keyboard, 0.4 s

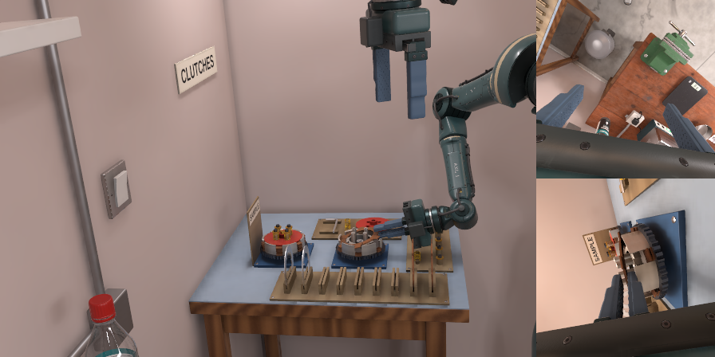R 219 658 1492, -95 22 22, 22 98 -5, 8. L 158 187 851, 0 100 0, 18 0 -98, 110. Base. Camera 724, -3 31 95, 100 9 0

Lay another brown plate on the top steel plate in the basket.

R> d13 r2 s2 k3 q1 l10 z10
